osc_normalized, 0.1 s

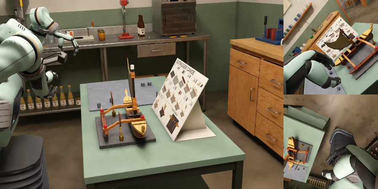R 339 -385 382, 34 93 -15, -28 -5 -96, 20, tips 13 23 105, 20 56 106, 5 56 105. L 366 176 355, 4 0 -100, -100 -1 -4, 30, tips 13 -18 104, 20 -61 105, 6 -61 105. Base. Camera 429 -1277 626, 17 93 -32, 98 -19 -5

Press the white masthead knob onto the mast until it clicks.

[0.000, 0.000, 0.000, 0.000, 0.000, 0.000, 0.51, 0.000, 0.000, 0.000, 0.000, 0.000, 0.000, 0.000, 0.000, 0.000, -0.007, 0.002, -0.001, 0.000, 0.000, 0.000, 0.26, 0.000, 0.000, 0.000, 0.000, 0.000, 0.000, 0.000, 0.000, 0.000, 0.000, 0.000, 0.000]
